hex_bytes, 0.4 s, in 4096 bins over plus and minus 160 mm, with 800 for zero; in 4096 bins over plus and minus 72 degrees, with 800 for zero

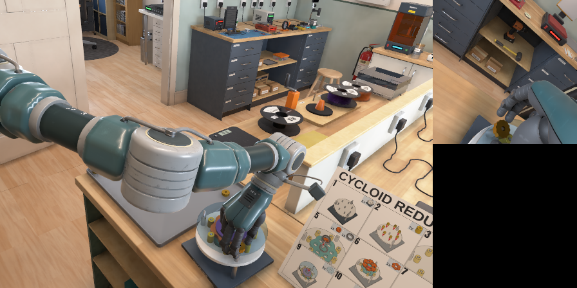R 116 538 488, 0 100 1, -73 0 -69, 32, tips 15 23 124, 24 70 125, 7 70 125, -10 41 66, -21 39 59. Base. Camera 659, 6 51 86, 99 -12 0

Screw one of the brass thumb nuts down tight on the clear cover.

7FB7FE8038017FB2D2A9C800800800800800800800800800800800800800800800800800800
